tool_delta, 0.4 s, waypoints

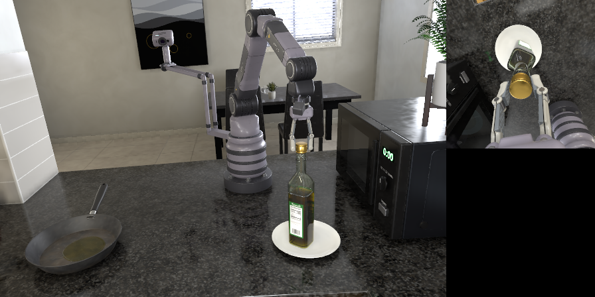R 187 305 861, 0 100 -1, -100 0 2, 32. Camera 1522, -3 33 94, 100 8 0

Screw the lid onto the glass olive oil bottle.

R499500505500500500468
